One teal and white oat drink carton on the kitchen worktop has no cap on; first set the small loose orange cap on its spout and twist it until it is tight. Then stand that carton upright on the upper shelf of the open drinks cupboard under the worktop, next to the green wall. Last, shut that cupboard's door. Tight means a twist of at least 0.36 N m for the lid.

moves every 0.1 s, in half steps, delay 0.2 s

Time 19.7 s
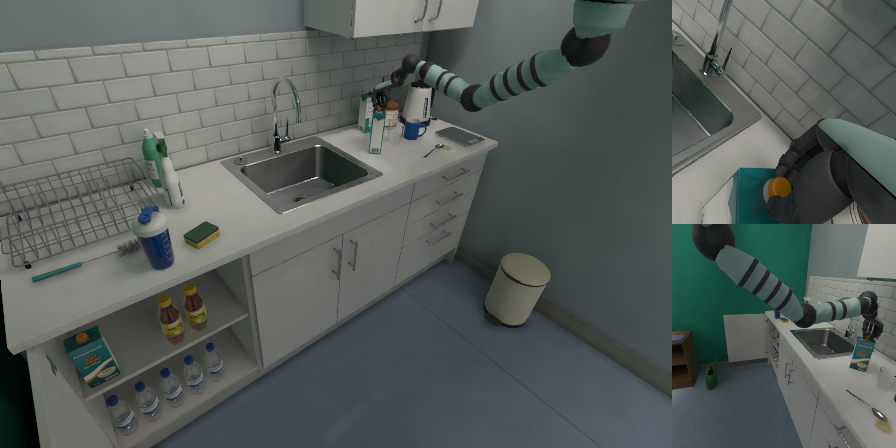C537 R554634660500600500421499562019t515530624i522563625m505565625r488559622l469560609e632598587

R505504496
R505502496
R502502496t503524491m500491497
R499504498
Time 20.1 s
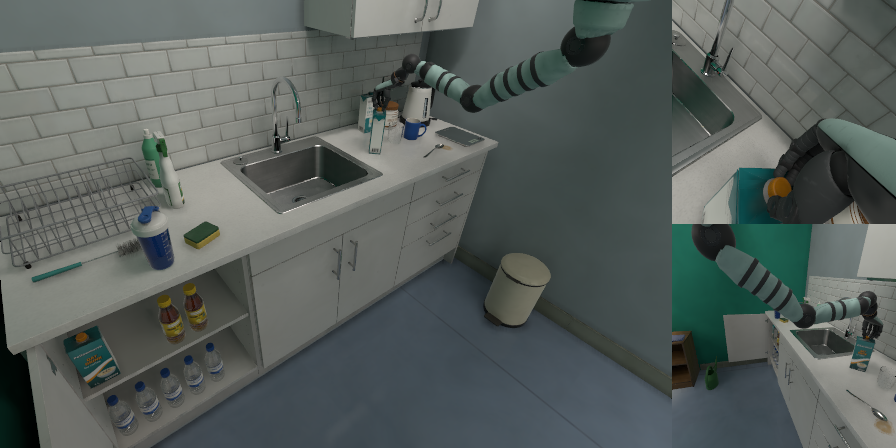C537 R555634659500600500421499562019t515530624i522563625m505565625r488559622l469560609e632599587

hold
R499506498
R500508497
R503508497
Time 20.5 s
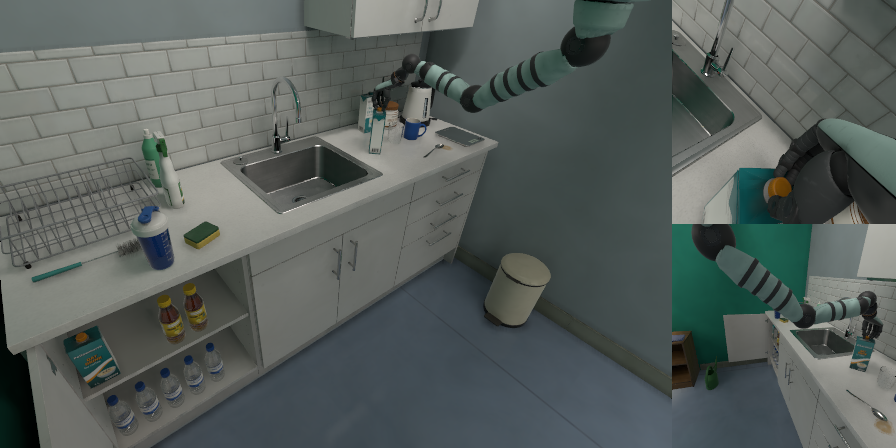C537 R555634659500600500421499562019t515531624i522564625m505565625r488559622l469560609e632599587

R503508497
R500510497t504523492
hold
hold
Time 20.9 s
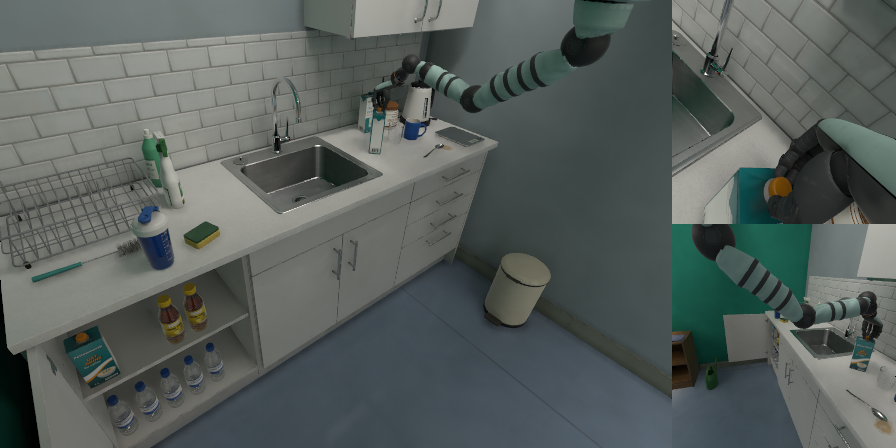C537 R554635659499600500421499562019t515531624i522564625m505565625r488559622l469560609e632599587

R503510497
hold
hold
hold
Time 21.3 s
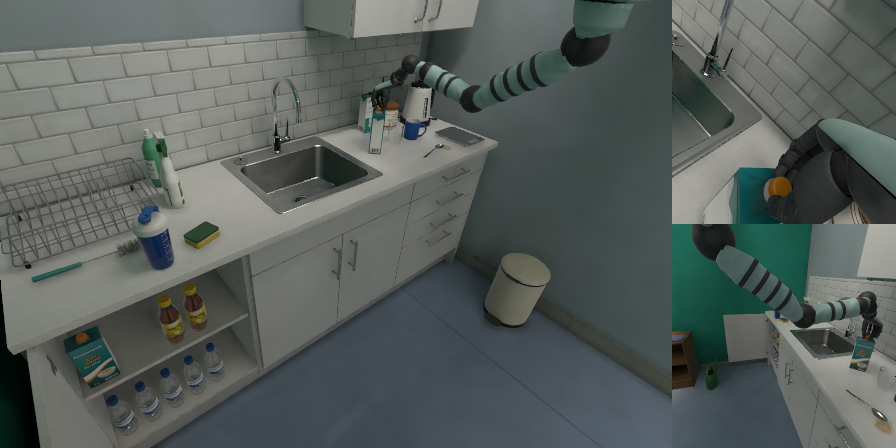C537 R554635659499600500421499562019t515531624i522564625m505565625r488559622l469560609e632599587

hold
R503508497
R503506495
hold
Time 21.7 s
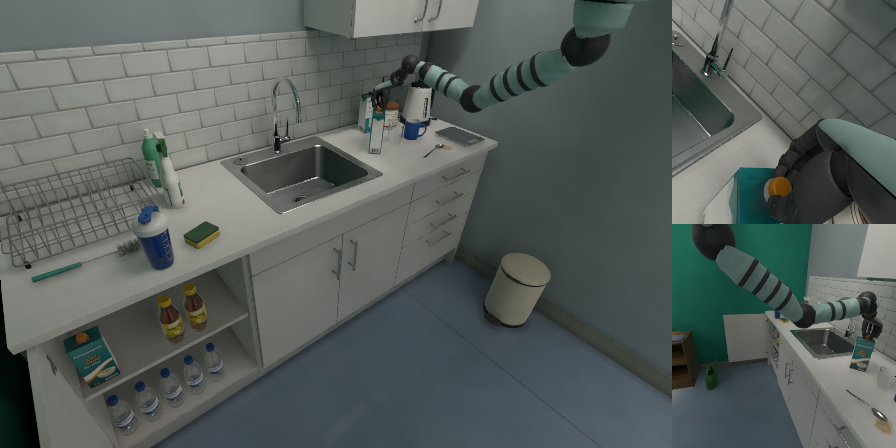C537 R554635659499600500421499561019t515531624i522564625m505565625r488559622l469560609e632599587

hold
hold
R500510497
hold
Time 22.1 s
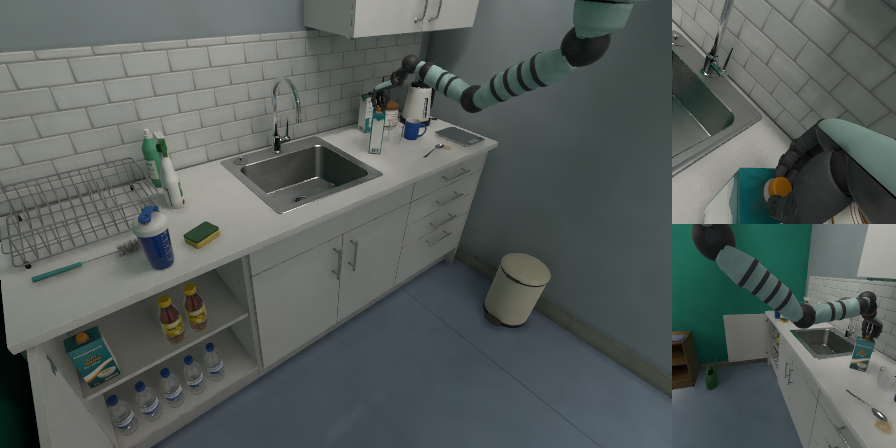C537 R554635659499600500421499562019t515531624i522564625m505565625r488559622l469560609e632599587

R503508495
R502506493
R499506496
R499508496
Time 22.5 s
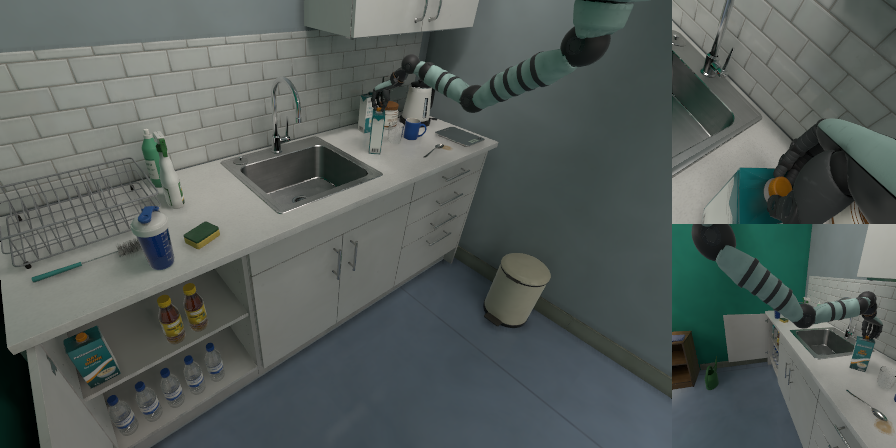C537 R554635659499600500421499562019t515531624i522564625m505565625r488559622l469560609e632599587

R500510497
hold
R501510494
R499508493
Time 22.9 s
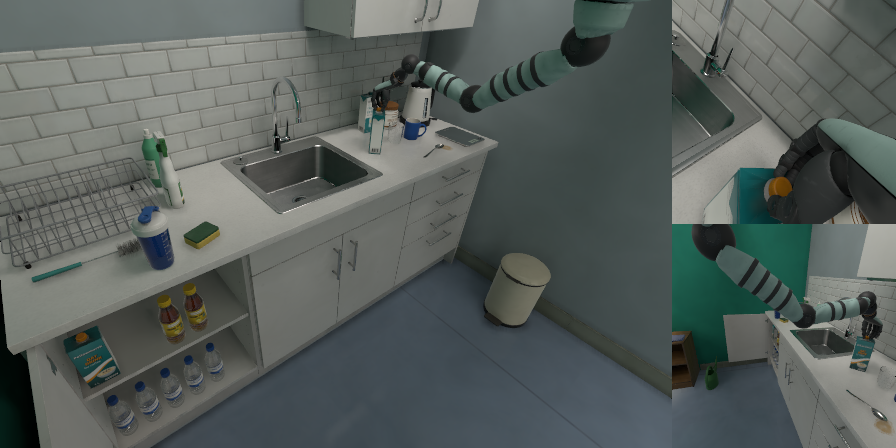C537 R554635659500600500421499562019t515531624i522564625m505565625r488559622l469560609e632599587

R501506494
hold
R500508497
hold
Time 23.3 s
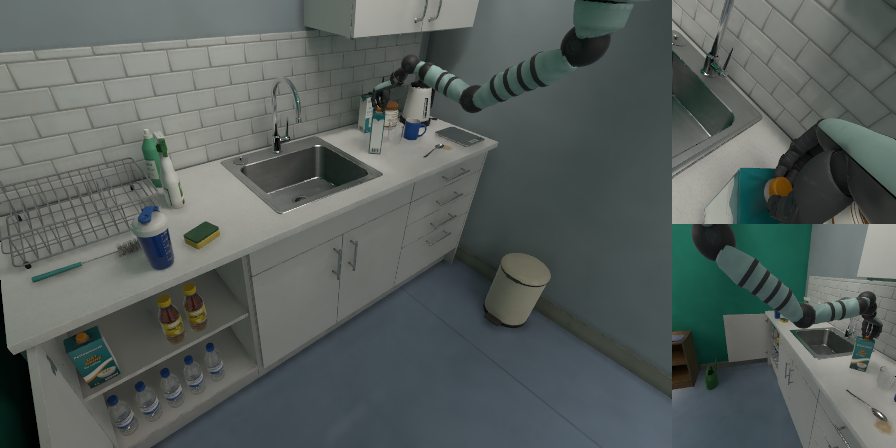C537 R554635659500600500421499562018t515531624i522564625m505565625r488559622l469560609e632599586

R499510496
hold
hold
R502508496
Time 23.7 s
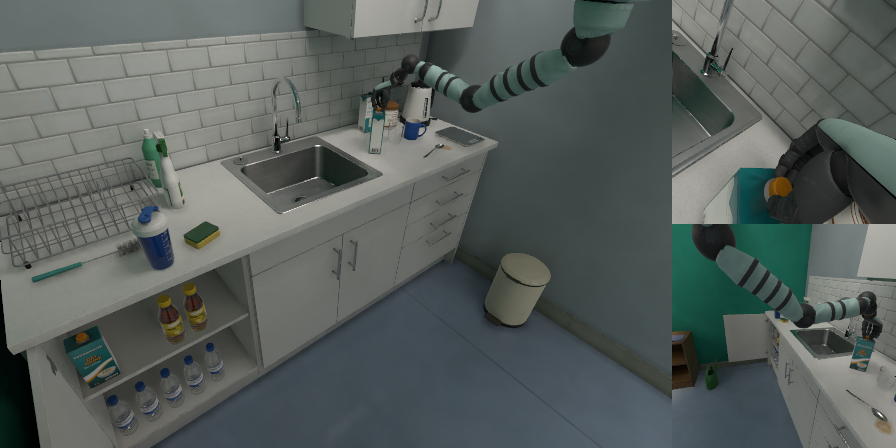C537 R554635659500600500421499562018t515531624i522563625m505565625r488559622l469560609e632599587

hold
R499506496
hold
R501504494
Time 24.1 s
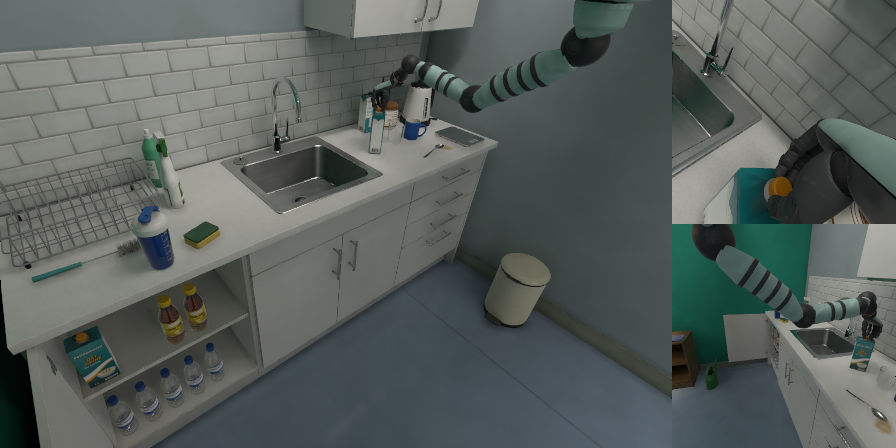C537 R554635659499600500421499562018t515531624i522563625m505565625r488559622l469560609e632599587

R499502496
R496504498
R497504500
R502500499
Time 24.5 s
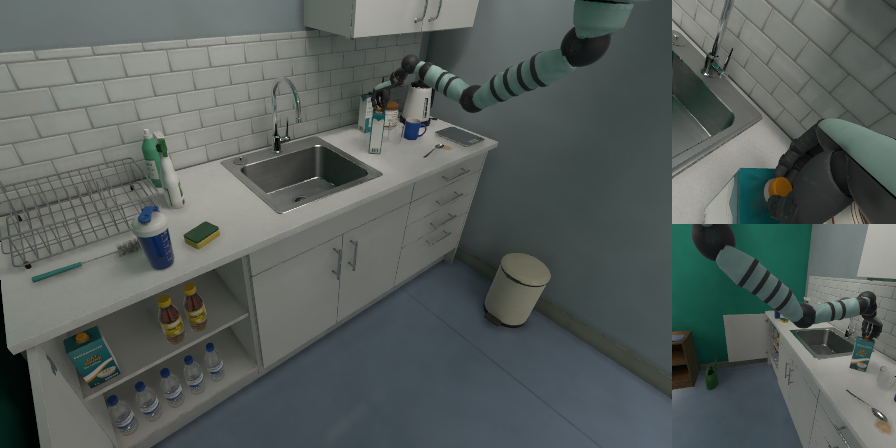C537 R554635659500600500421500562019t515531624i522563625m505565625r488559622l469560609e632599587

R503502500
R502502499
R502498496
R502502499
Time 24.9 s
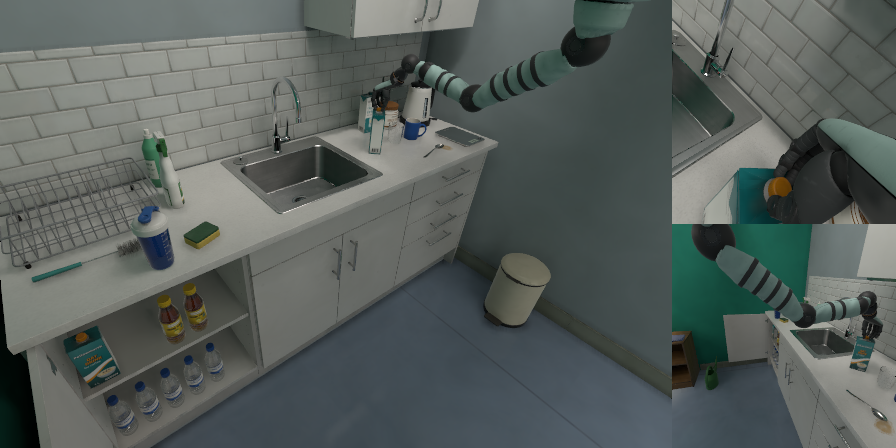C537 R554635659500600500421500562019t515531624i522563625m505565625r488559622l469560609e632598587

R500504500t504522493m500490496
R500506500
R502508499
R503508497
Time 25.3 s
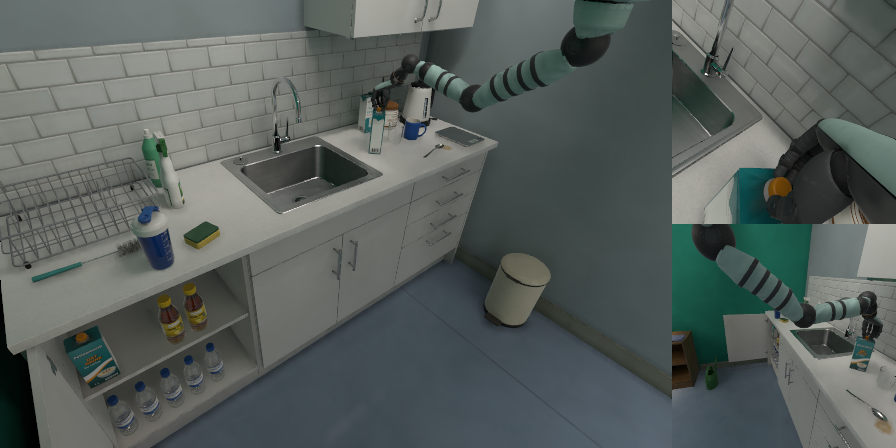C537 R554635659500600500421500562019t516531624i522564625m505565625r488559622l469560609e632598587

hold
R505506496t503521492
R503504495
R502506493
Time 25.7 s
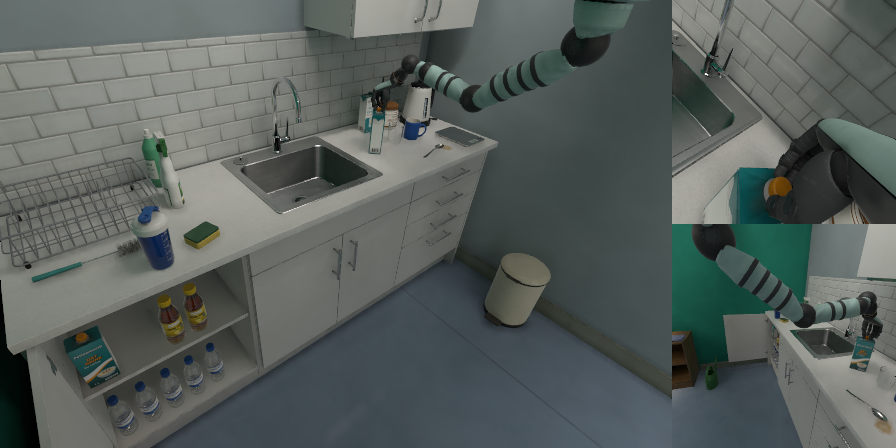C537 R554635659500600500421499561019t516531624i522563625m505565625r488559622l469560609e632599587

R499504493t503523492i499485495
R497502497
R499504498
R497502500
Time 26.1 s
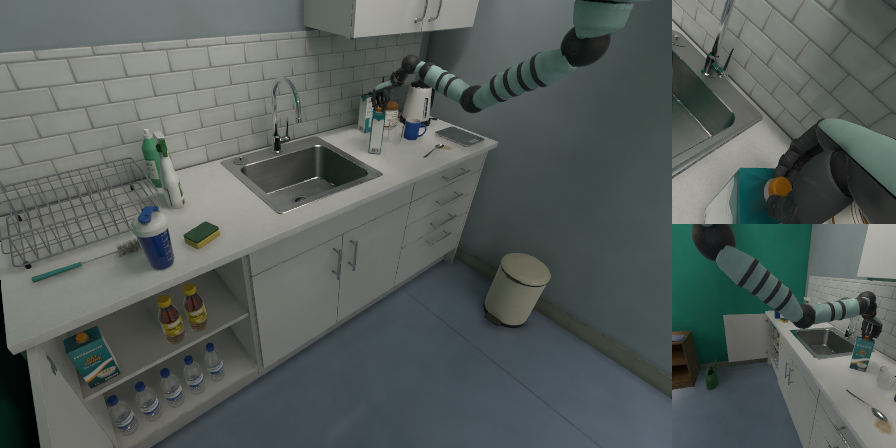C537 R554635659499600500421499562018t516531624i522563625m505565625r488559622l469560609e632599586

hold
R496504498
hold
R499506498
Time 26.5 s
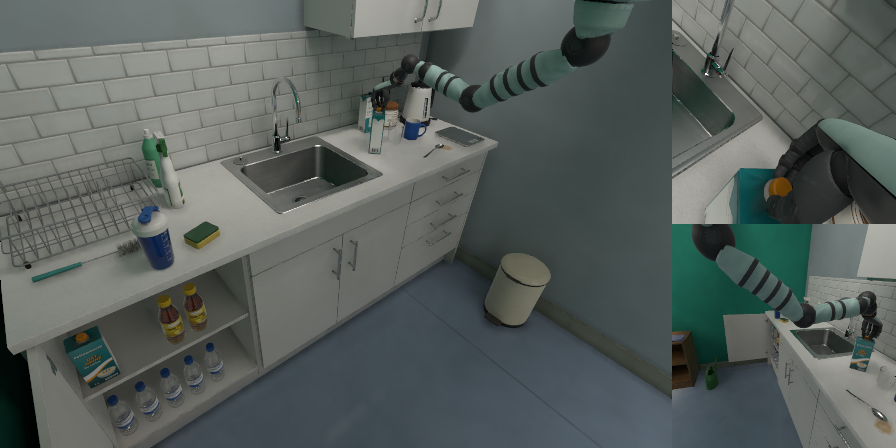C537 R553635659500600500421500562018t516530624i522563625m505565625r488559622l469560609e631598587

R500508497
hold
R500508497t502522492i499487495m500490496
hold
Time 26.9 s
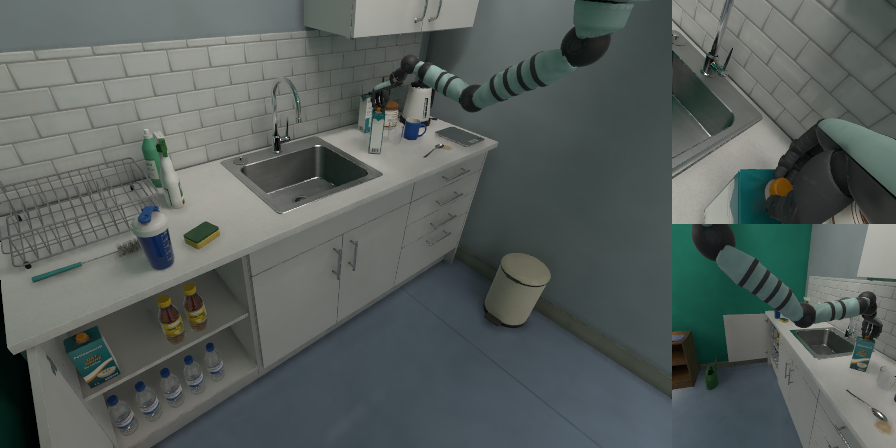C537 R553635659500600500421500562018t516531624i522562625m505565625r488559622l469560609e631598587

R500510497
Rt502525491
Ri499487495
R502508496t502526490m500490496
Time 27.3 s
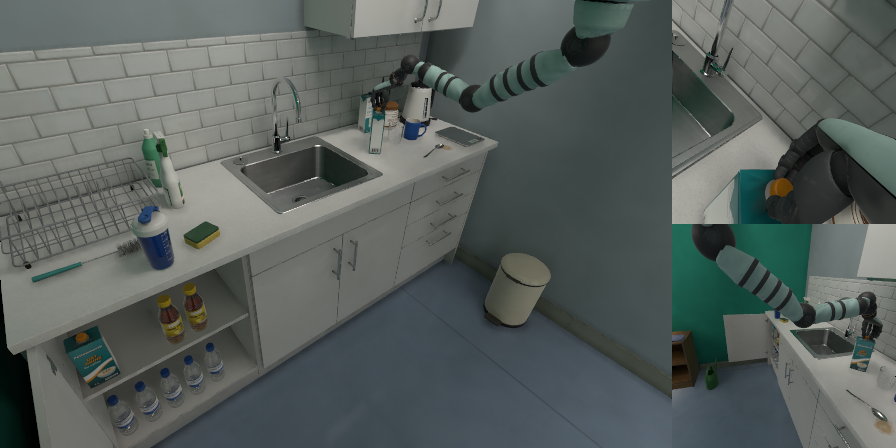C537 R553635659500600500421499562018t516530624i522561624m505564624r488559622l469560609e631598587

hold
hold
R500506497
R499504496
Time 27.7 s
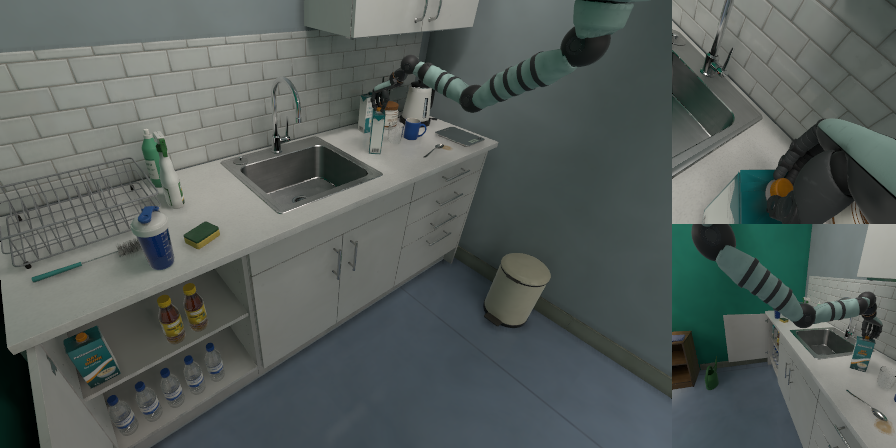C537 R553635659500600500421499562017t515530624i522561624m505565624r488559622l469560609e631599586

hold
R496502498
R497502500
hold
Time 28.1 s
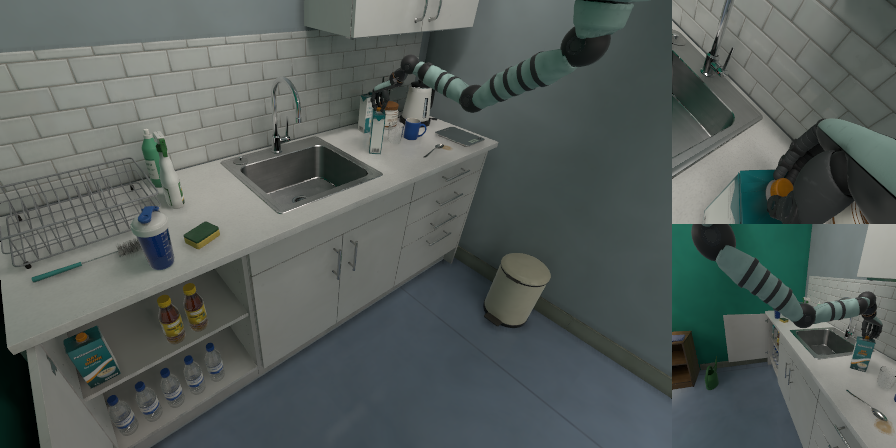C537 R553635659500600500421500562017t515531624i522561624m505565624r488559622l469560609e631599586

R503500500
hold
Rt503524491i499488496
R500502500t502516495i500492498m500491497
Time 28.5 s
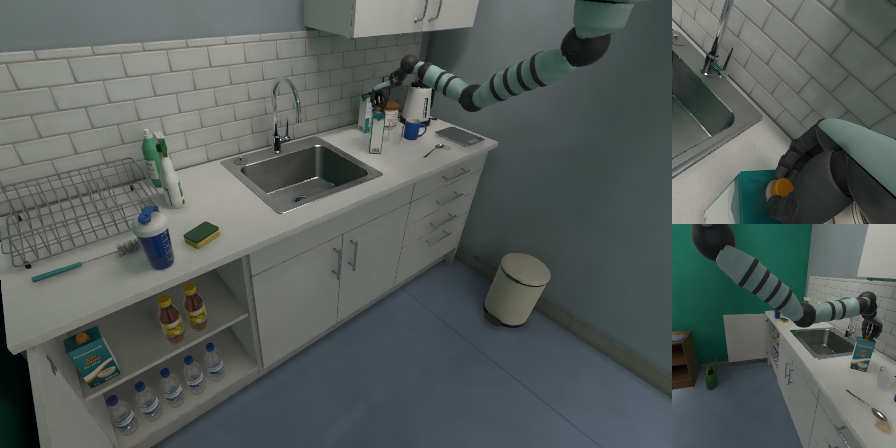C537 R553635659500600500421500562018t515531624i522561624m505565625r488559622l469560609e631598587

hold
Rt502517495i500491497
R499502498500506500500t503522493i499488496m500490496
R500502500500518500500t503525491i499487496m500489496
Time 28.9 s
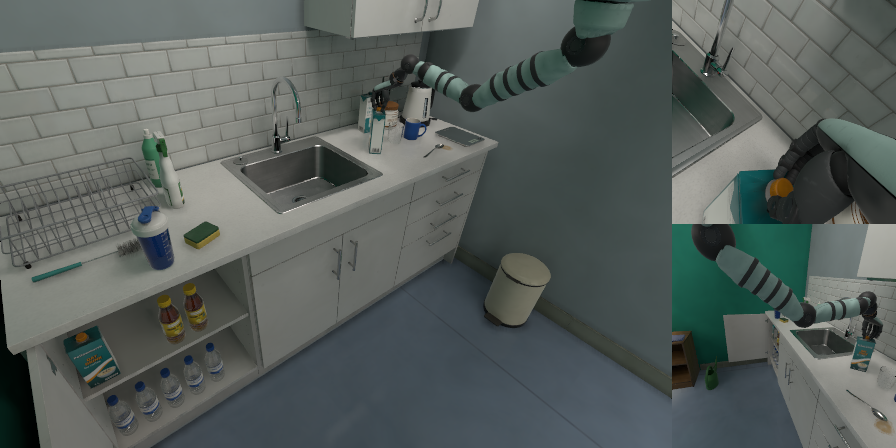C537 R553635659500600500421500562018t515530624i522562625m505565625r488559622l469560609e631598587

R498502501500528500500t503526491
R498502501500532500500
R500502500500532500500t504525491
R501504502500532497500
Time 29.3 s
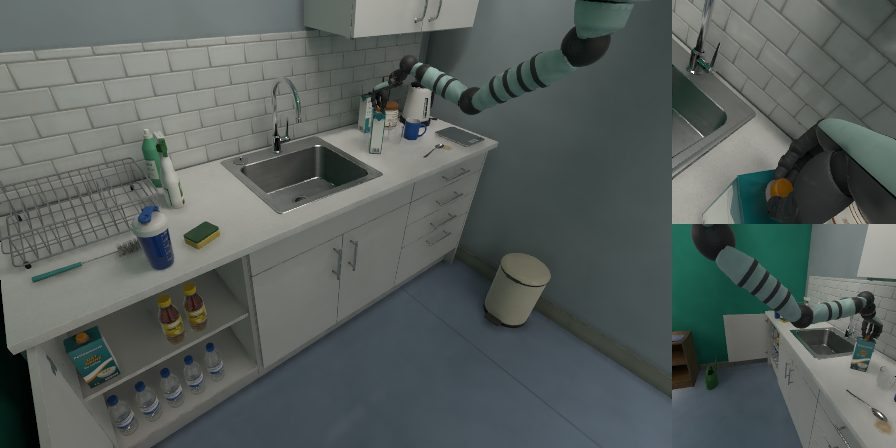C537 R553635659499600500429500571018t514530624i522561625m505565625r488559622l469560609e629600583

R501502502500534497500t505523492i499490496
R498504501502540499500
R500504503502548499500
R500504503500554497500
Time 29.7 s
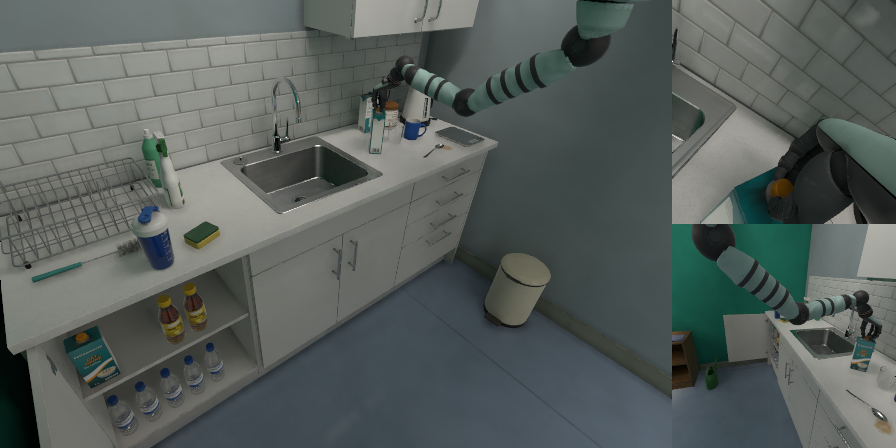C537 R553635659499600499448500585018t514530624i522561625m505565625r488559622l469560609e622599577

R501504502500556497500
R501504502500556497500
R501504502500550497500
R500502500500540497500
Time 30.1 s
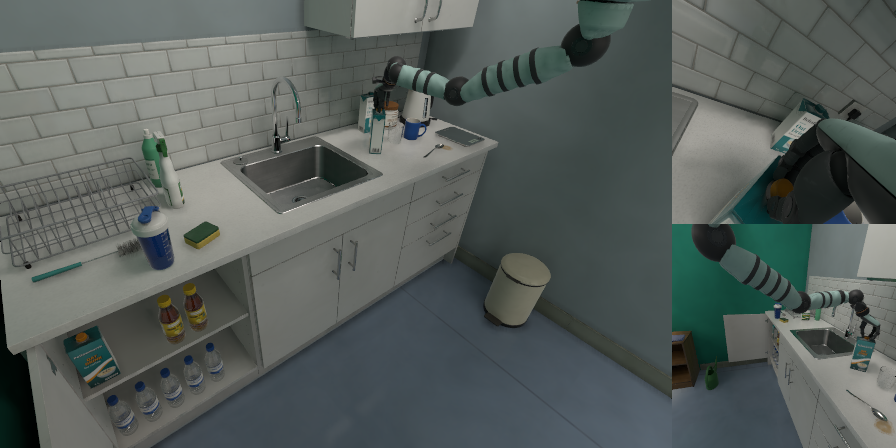C537 R553635660499600500479500598018t515530624i522561624m505564624r488559622l469560609e610588576

R503502500500526500500
hold
hold
R502502499
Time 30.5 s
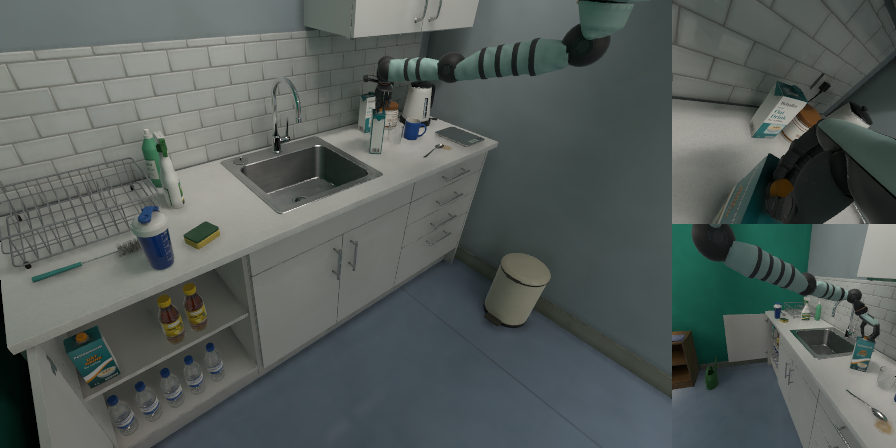C537 R552635660500600500513500599018t515530624i522561624m505565625r488559622l469560609e602570578

hold
hold
Ri500491497m500490496
R500502500t502511497i500496499m500495498
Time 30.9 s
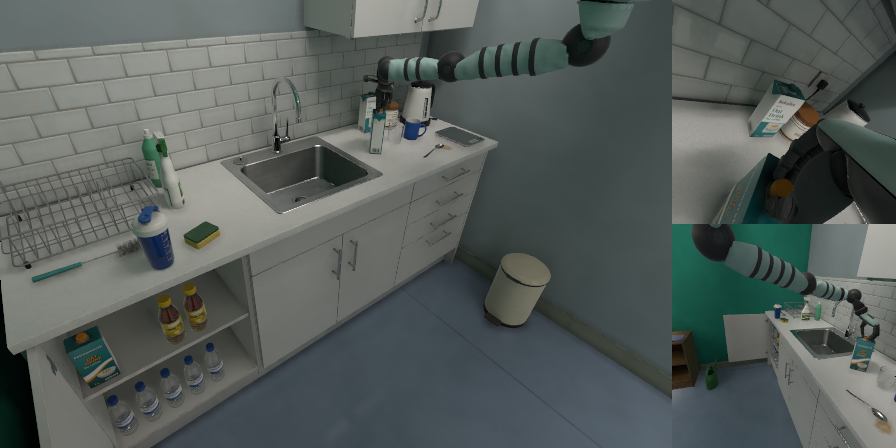C537 R553635660500600500514500599018t515530624i522561624m505565625r488559622l469560609e601570577

R500498500t500499500i500500501m500499500
R498488501499500498500i500501500m500501500r500501500l500501500
R498476501497500497500
R497460503498500494500t501500500i500500499m500500499r500502500l500502500
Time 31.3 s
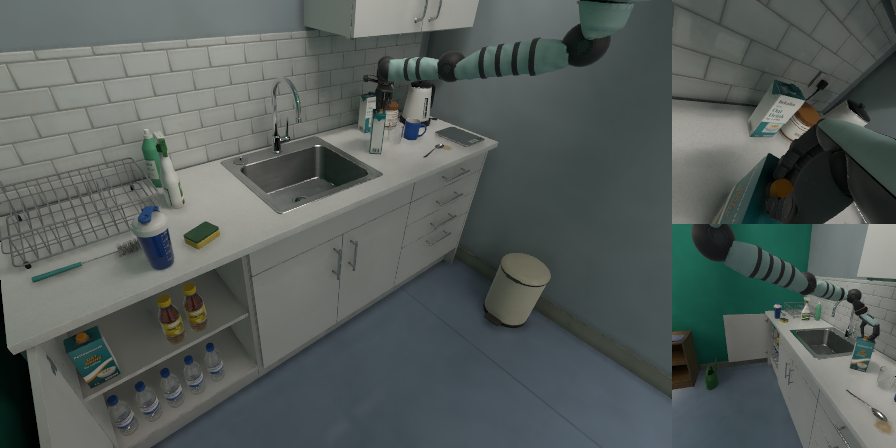C537 R553635660500600500514500599019t515529624i522561625m505565625r488559622l469560609e601570577

R498452501498502494500t500499500i500502500m500501500r500503500l499503500
R500458500497500497500t500494500i501507500m500506500r499509500l498507500
R502474499497500497500t500491500i501511501m500509501r499512500l498511500
R503490497t500490500i501512501m500511501l497513500
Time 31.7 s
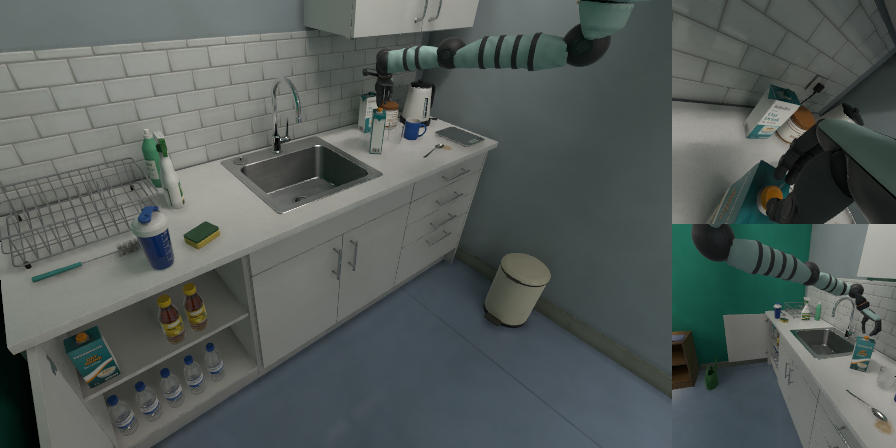C537 R553628660503600498514501599021t515528624i522563624m505566624r488561622l469562610e599557579

Rt500491500i501510500m500509500r499511500l498512500
Ri501506500m500505500r499508500
R500500500m500501500
hold
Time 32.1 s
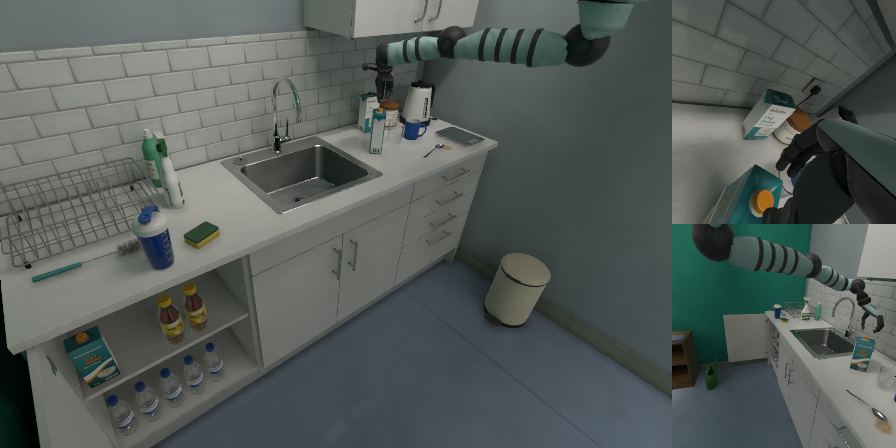C537 R553624660504600497515502599044t515517624i523576625m505578625r487574622l466576610e598552580

Rr500501500
Rt505502501i500504500m500501500
Rt530517498i502520498m500511502r500505500l500501500
Rt550540486i504540491m500535500r498517500l498508498
Rt547559468i506553477m500556489r496540494l495521493
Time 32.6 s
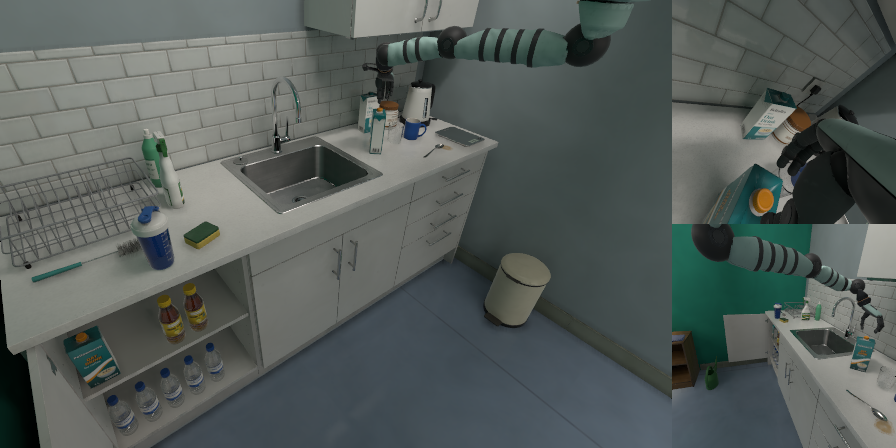C537 R553624660504600497515502599050t516515625i523580625m505579625r486579622l465579610e598552580

Rt518567456i505542475m500557477r495553482l493531485
Rt487554463i503522483m500537477r496539481l493533478
Rt482530480i501509491m500517486r498519487l496520485
Rt489511494m500506494r499509491l498509491
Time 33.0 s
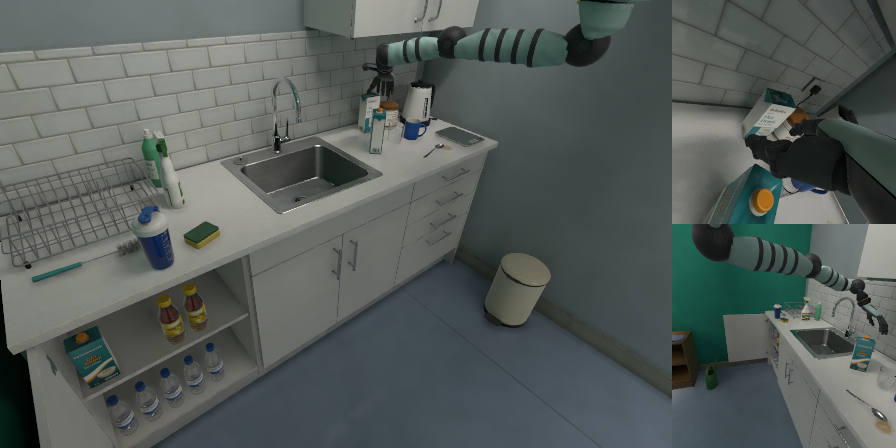C537 R553624660504600497515502599047t574573595i529634606m505636617r483620617l461600603e598552580

Rt496503498r499507493l499503496
R494508508503496503500
R483524520506488508500
R479538525510484510500
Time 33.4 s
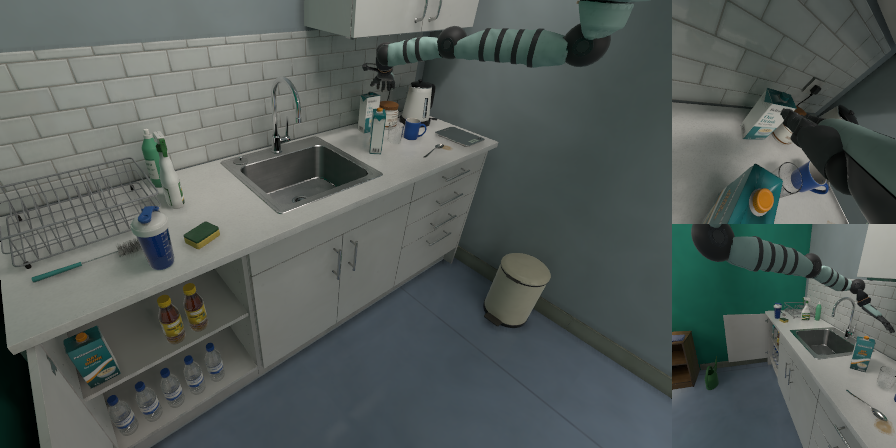C537 R553624660504600497515502599030t557603575i530643597m505653602r480642600l456621587e598552580

R481538524513480510500
R481532524515480511500
R484534521516480513500
R483532520516478513500
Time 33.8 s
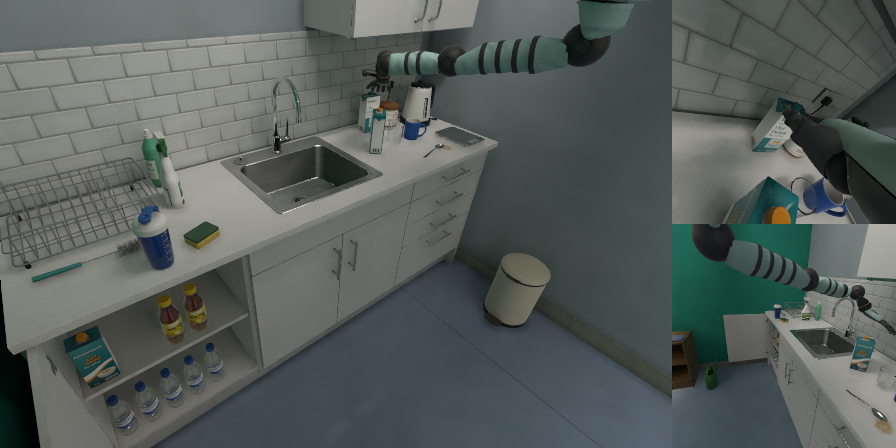C537 R549630665499600504503496600029t555604574i530643597m505653602r480644598l456622585e602569579

R492528512517476512500
R500518500520474512500
R508514491523474512500
R511512488526470512500
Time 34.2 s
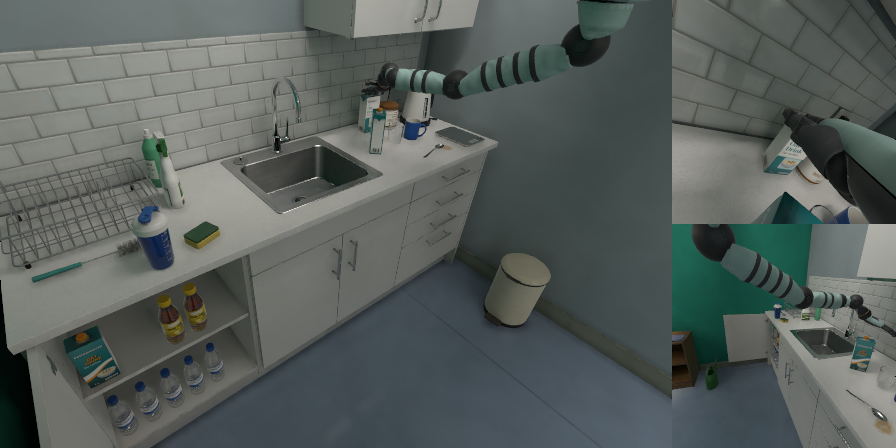C537 R545637670489598515487484598029t555604574i530643597m505653602r480644598l456622585e611587577

R511514488529464513500
R512526483531450506500
R509536480530438499500
R506540479520444496500
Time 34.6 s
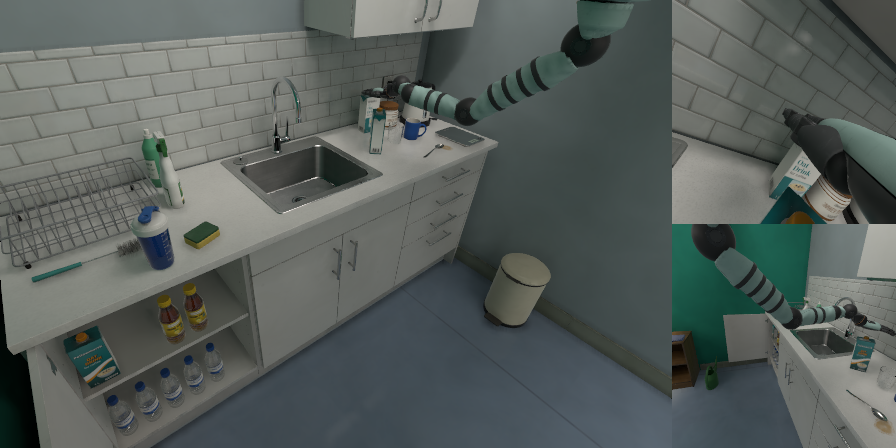C537 R547639668476592529467464587029t555604574i530643597m505653602r480644598l456622585e626608570

R501542486510454497500
R495532491503454497500
R496518493500450500500
R498508491498448501500
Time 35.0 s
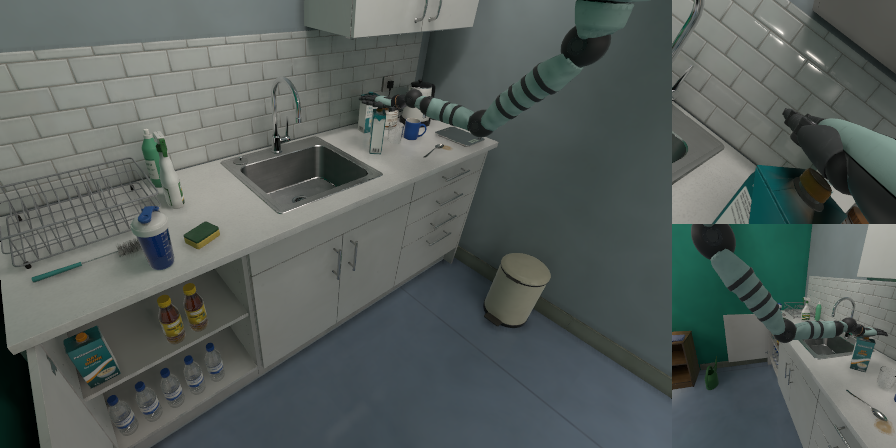C537 R547648664466588532436453560029t555604574i530643597m505653602r480644598l456622585e639615571

R500504490497450500500
R501506494497466500500
R502514499497486503500
R502522496
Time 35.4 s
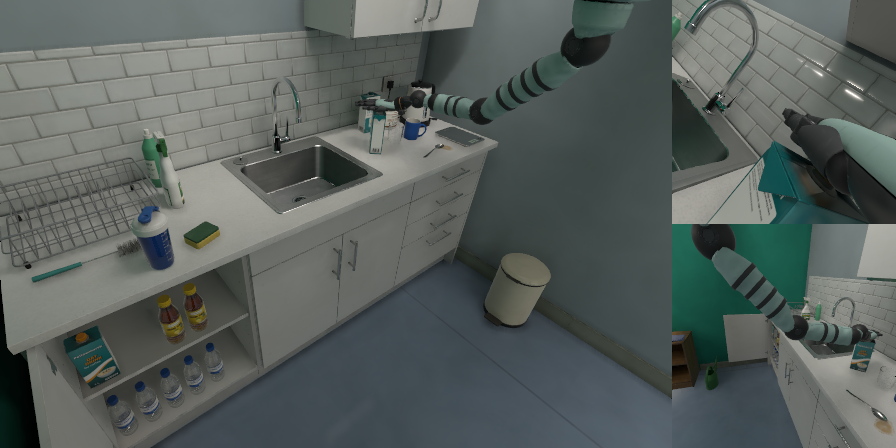C537 R547650661457588518418453532029t555604574i530643597m505653602r480644598l456622585e642606585

R503516500
R504516502499514498500
R505522503499530498500
R507524502499546498500
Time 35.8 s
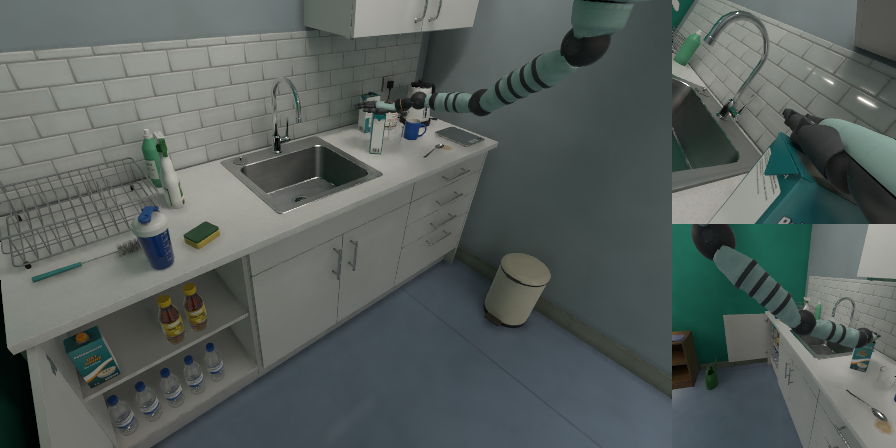C537 R547653660454588515417452527029t555604574i530643597m505653602r480644598l456622585e642602589

R509524508499558498500
R509524505497564500500
R511522507497564500500
R514522507499562498500
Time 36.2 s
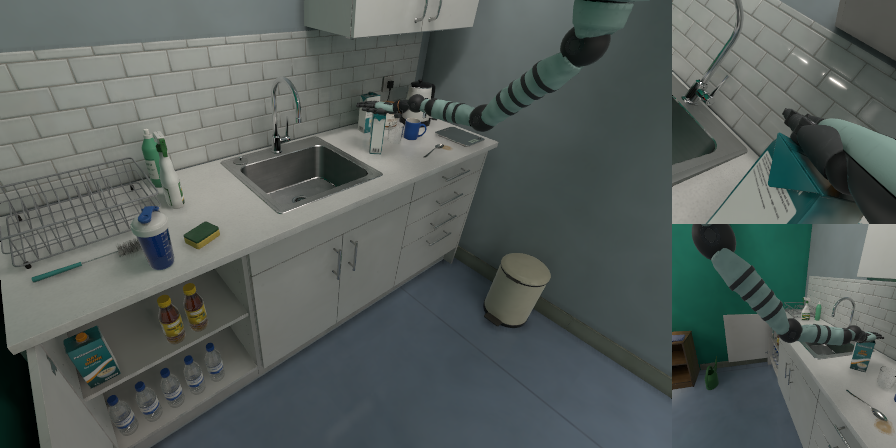C537 R547653663462588529429452551029t555604574i530643597m505653602r480644598l456622585e641614575

R515522509499564498500
R515522506499564498500
R515522503499552498500
R516520500500538497500
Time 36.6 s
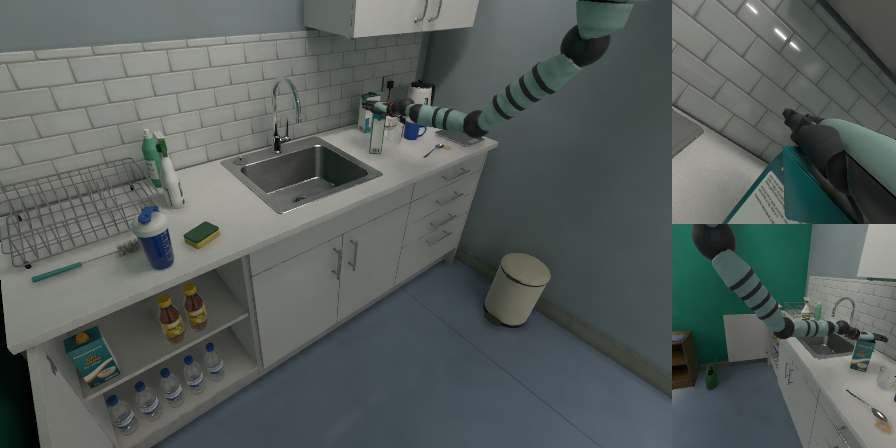C537 R549653665476588541455453576029t555604574i530643597m505653602r480644598l456622585e631614565

R513520500500522497500
hold
hold
R507518496
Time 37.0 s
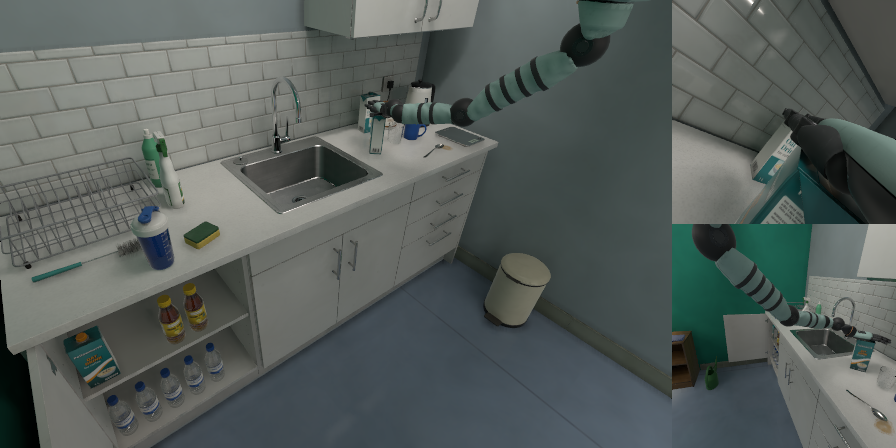C537 R551653667491588547484452586029t555604574i530643597m505653602r480644598l456622585e618604566

R506516498
R504510499
R503502500
R501496502500498500500
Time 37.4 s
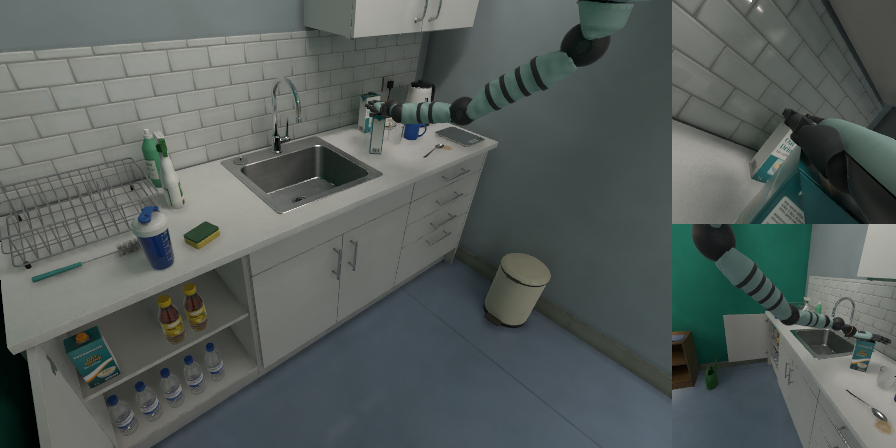C537 R551653667491588547484453587029t555604574i530643597m505653602r480644598l456622585e617604566

R496490501500480500500
R493486498500462500500
R498488494500454500500
R494494492498454501500
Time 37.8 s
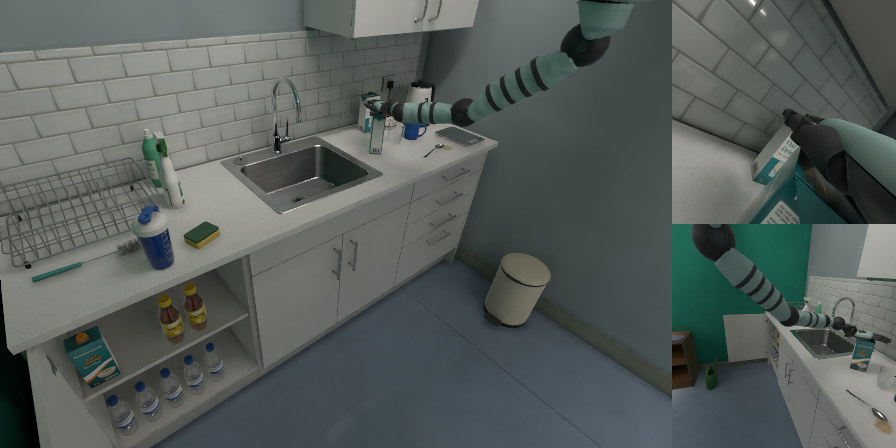C537 R550652667489588546479453586029t555604574i530643597m505653602r480644598l456622585e620606566

R494498492500454503500
R494498492500452503500
R496500493500452500500
R496500493498454501500
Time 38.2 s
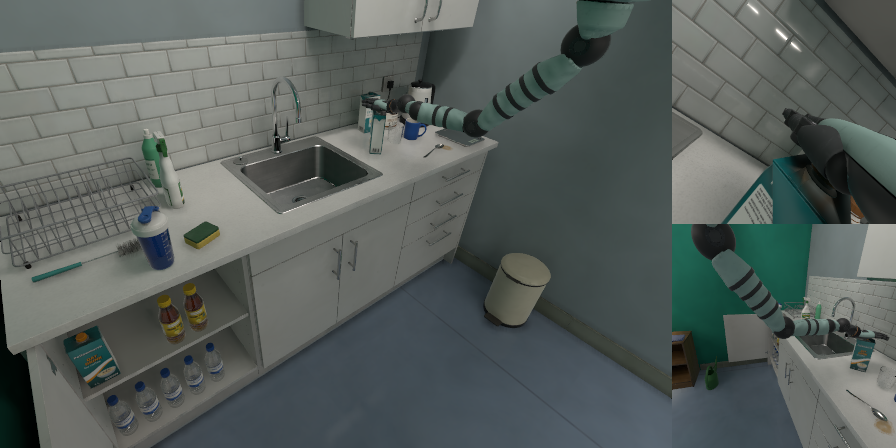C537 R548650665474588539451453574029t555604574i530643597m505653602r480644598l456622585e634615567

R497500490498454501500
R498500491498452501500
R498498491498452501500
R499498493498454501500
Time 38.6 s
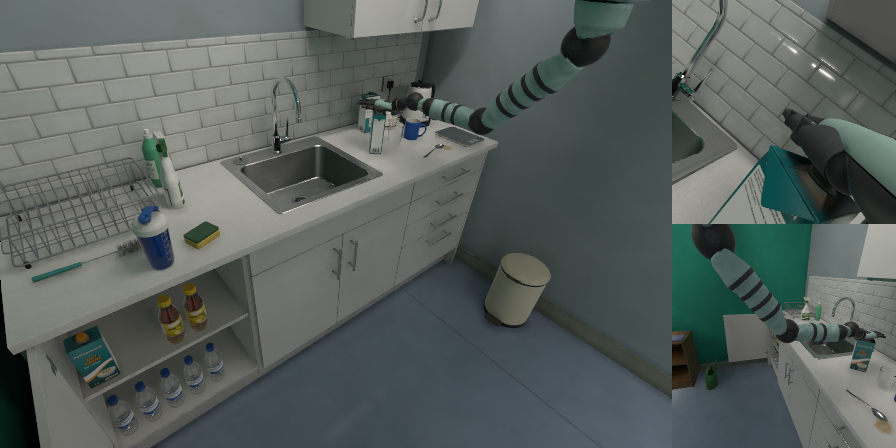C537 R547650663464588530431453555029t555604574i530643597m505653602r480644598l456622585e641614574

R501506494498468501500
R500512497
R501518494
R503520497
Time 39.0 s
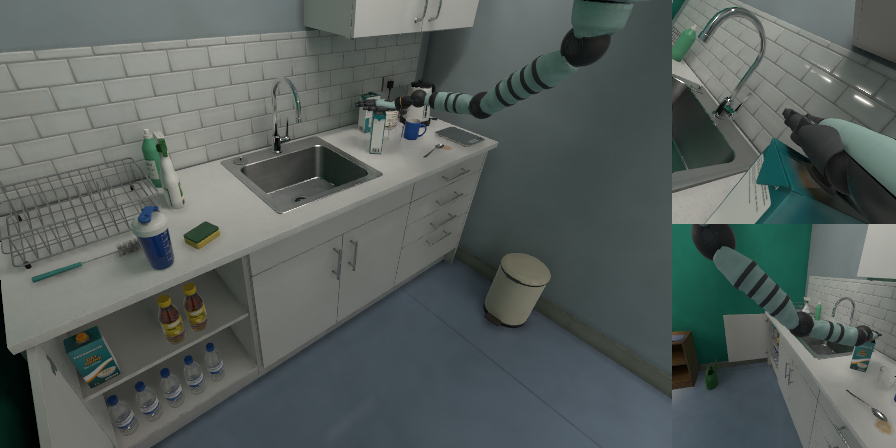C537 R547651661456588517417453529029t555604574i530643597m505653602r480644598l456622585e642603588

R504518502498514501500
R507522502497530500500
R507526502499546498500
R509524508499558498500
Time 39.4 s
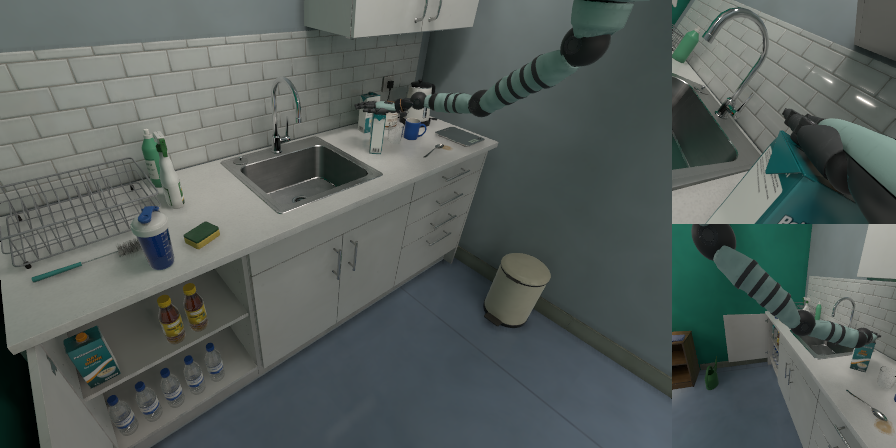C537 R547653661455588517418452530029t555604574i530643597m505653602r480644598l456622585e642605587

R511526504497562500500
R512524508497564500500
R514524507498564501500
R515524506500564500500
